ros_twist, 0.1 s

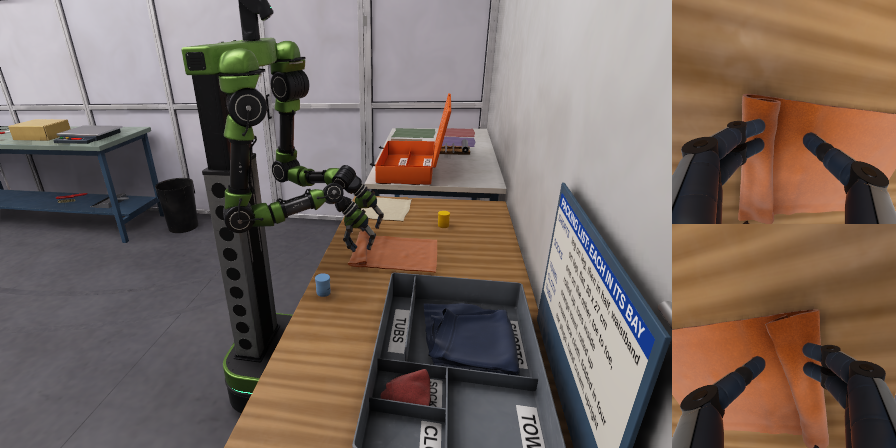R 417 -88 66, 14 2 -99, -99 7 -14, 40, tips 0 -29 146, 12 28 147, -12 28 147. L 422 94 66, 14 -2 -99, 99 7 14, 41, tips 0 29 145, 12 -28 146, -12 -28 146. Base. Camera 684 -1526 849, -22 88 -42, 97 22 -5

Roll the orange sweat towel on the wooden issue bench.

right_twist: {linear: {x: 0.000, y: 0.000, z: 0.000}, angular: {x: 0.00, y: 0.00, z: 0.00}}
right_gripper: {position: 0.041}
right_thumb: {thumb_x: 0.000, thumb_y: 0.000, thumb_z: 0.000}
right_index: {index_x: 0.000, index_y: 0.000, index_z: 0.000}
right_middle: {middle_x: 0.000, middle_y: 0.000, middle_z: 0.000}
left_twist: {linear: {x: 0.000, y: 0.000, z: 0.000}, angular: {x: 0.00, y: 0.00, z: 0.00}}
left_gripper: {position: 0.041}
left_thumb: {thumb_x: 0.000, thumb_y: 0.000, thumb_z: 0.000}
left_index: {index_x: 0.000, index_y: 0.000, index_z: 0.000}
left_middle: {middle_x: 0.000, middle_y: 0.000, middle_z: 0.000}
cmd_vel: {linear: {x: 0.000, y: 0.000}, angular: {z: 0.00}}
